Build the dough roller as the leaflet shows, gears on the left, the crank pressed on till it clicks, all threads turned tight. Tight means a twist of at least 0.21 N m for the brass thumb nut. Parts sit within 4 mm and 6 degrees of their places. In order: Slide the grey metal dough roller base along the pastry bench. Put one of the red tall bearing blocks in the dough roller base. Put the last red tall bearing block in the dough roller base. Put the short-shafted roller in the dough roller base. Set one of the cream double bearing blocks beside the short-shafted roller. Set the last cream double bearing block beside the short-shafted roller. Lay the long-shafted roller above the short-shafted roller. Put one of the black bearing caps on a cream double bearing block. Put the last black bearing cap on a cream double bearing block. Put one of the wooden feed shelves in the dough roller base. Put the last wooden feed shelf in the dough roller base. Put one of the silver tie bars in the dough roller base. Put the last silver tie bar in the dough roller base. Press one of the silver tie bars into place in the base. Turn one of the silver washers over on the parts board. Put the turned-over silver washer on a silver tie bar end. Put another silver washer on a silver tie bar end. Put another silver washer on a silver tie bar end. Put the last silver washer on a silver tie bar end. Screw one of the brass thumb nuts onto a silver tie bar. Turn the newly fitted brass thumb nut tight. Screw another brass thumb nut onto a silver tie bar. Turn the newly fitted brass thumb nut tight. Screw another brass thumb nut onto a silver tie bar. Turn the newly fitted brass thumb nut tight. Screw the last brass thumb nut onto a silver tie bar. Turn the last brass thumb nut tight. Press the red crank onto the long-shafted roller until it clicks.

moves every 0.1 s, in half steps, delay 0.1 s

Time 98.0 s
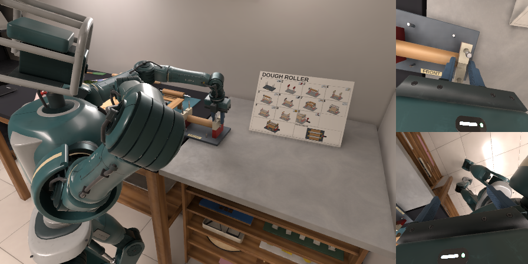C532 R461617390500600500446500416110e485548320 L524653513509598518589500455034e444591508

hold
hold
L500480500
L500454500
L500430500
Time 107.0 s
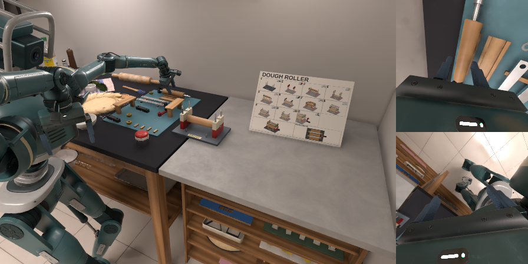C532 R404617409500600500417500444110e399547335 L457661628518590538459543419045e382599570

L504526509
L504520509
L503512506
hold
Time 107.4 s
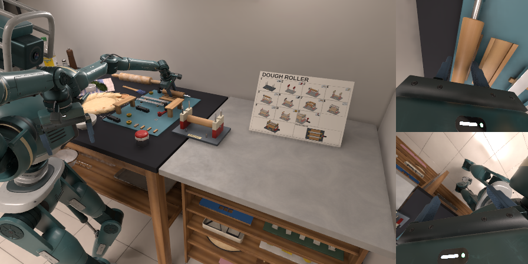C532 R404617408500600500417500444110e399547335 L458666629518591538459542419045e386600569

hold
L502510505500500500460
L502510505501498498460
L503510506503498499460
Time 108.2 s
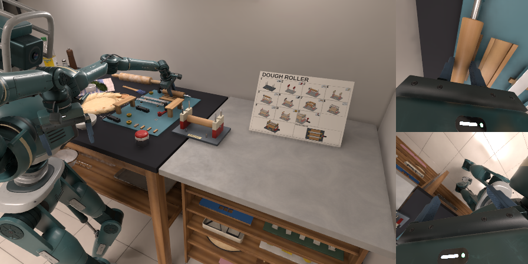C532 R404617408500600500417500444110e399547335 L458666629518591538460542419035e386601569

L502464505
L501438503
L501418498500500500500e496476500
L498404499e494472499
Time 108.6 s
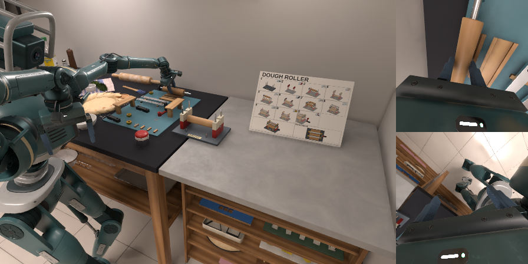C532 R404617409500600500417500444110e399547335 L458659630519590538460543419035e385599570

L501396498e496474498
L502396492e502472496
L508400481
L519420456
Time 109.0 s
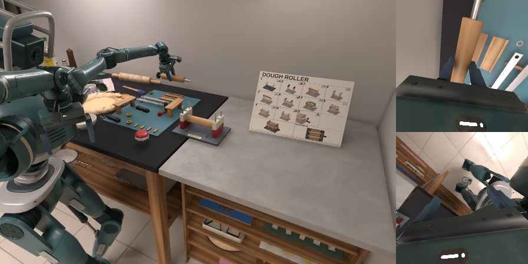C532 R404617409500600500417500444110e400547335 L458638629518591538460542419035e384593569

L530446428
L538472409499500502500
L541490404
L542498402
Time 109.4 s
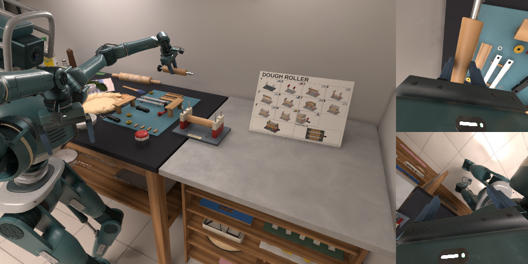C532 R404617409500600500417500444110e399547335 L464626616518591538460542419035e385589568

L541500399497502501500
L540500401
L543498400e531480485
L542498402e533476481
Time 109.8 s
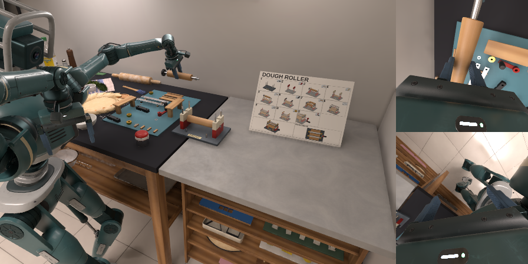C532 R404617409500600500417500444110e399547335 L473626594518591537459541419035e389588567

L539498403497500501500
L540498401
L542498402
L542498402
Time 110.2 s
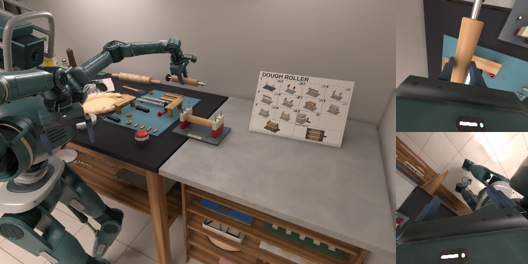C532 R404617409500600500417500444110e399547335 L482626573517592536459540418035e398583562

L539498403498500499500
L540498401497502501500
L539498403e555484453
L540498401e554482447
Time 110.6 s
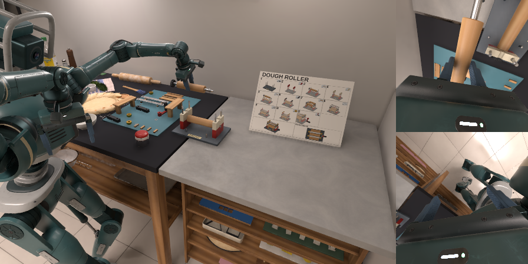C532 R404617409500600500417500444110e399547335 L490626552517592535458539418035e409580554

L542500402498500499500e554486443
L538508409
L534520416
L522542446
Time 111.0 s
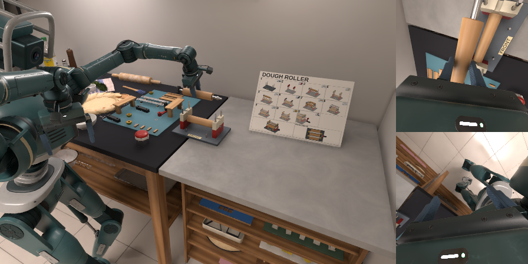C532 R404617409500600500417500444110e399547335 L499627531517593534458538417035e421578542

L511560476
L503556495
L500538500
L498516499
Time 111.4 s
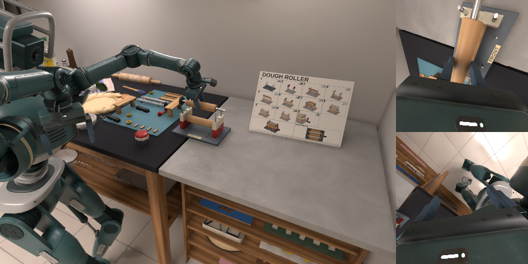C532 R404617409500600500417500444110e399547335 L502637523517593534458538417035e426582538

L498504499
L500498500
hold
L500500500
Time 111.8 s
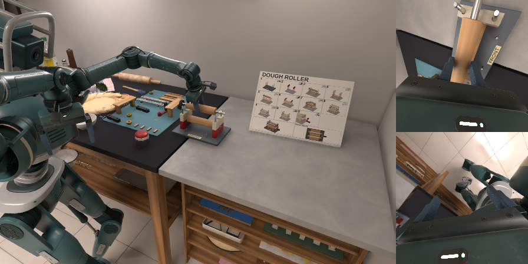C532 R404617409500600500417500444110e399547335 L502640523517593534458538418035e426583538

L503512499500502500500
L504526500498504499500
L503530499
L500526500
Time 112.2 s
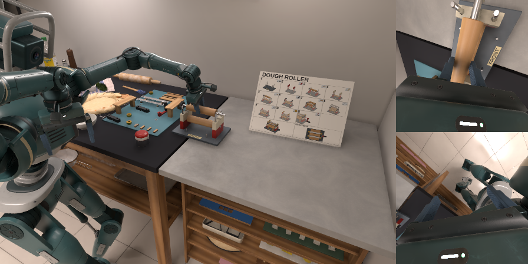C532 R404617409500600500417500444110e399547335 L503643523518593533457537418035e426585538

L500522500
L500518500
L500510500
hold
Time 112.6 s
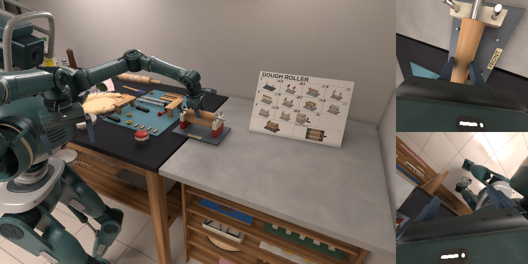C532 R404617409500600500417500444110e399547335 L503648523518593533457537418035e426587539

hold
L498500499500500500515
hold
hold
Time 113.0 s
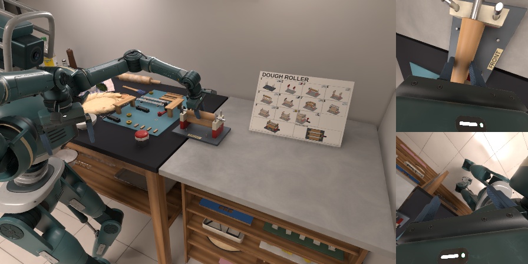C532 R404617409500600500417500444110e399547335 L503649523518593533457537418038e427587539

hold
L500502500
hold
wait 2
L497480494
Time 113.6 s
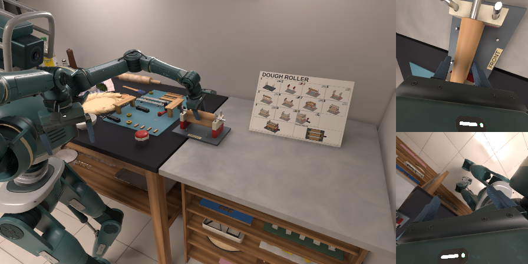C532 R404617409500600500417500444110e399547335 L503649523518593533457537418050e427587539

L493458487
L495442488
L496434495500502500500
L488426514497506501500e480464512
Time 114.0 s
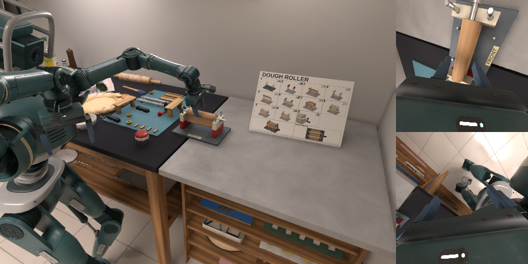C532 R404617409500600500417500444110e399547335 L502642521518593533457537418050e426584538

L476428532492510502500
L459454555486516504500
L448488570481522506500
L443504580479524505500
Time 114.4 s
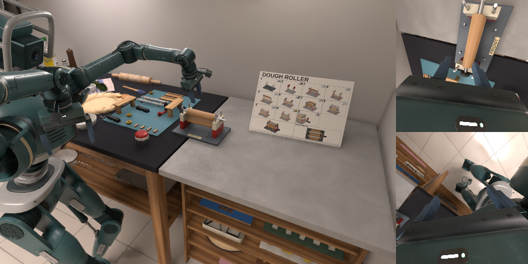C532 R404617408500600500417500444110e400547335 L497628528519595526450532420050e419579545

L444506579479524505500
L442506578479524505500
L440504577478526506500
L440504577480526507500
